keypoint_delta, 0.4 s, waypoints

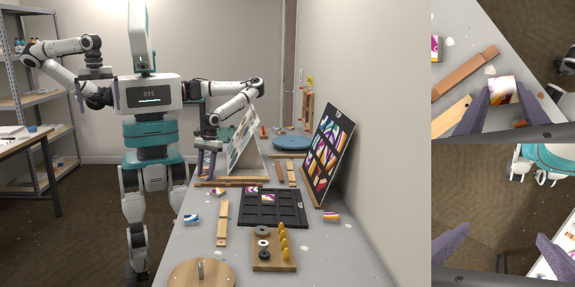R -479 264 1338, 0 100 0, 96 0 28, 128. L -70 610 1422, -15 97 -22, -84 -1 55, 50. Base. Camera 633, -1 31 95, 100 4 0

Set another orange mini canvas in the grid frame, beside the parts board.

R500500500 L507459493506501495496501503 B500500500
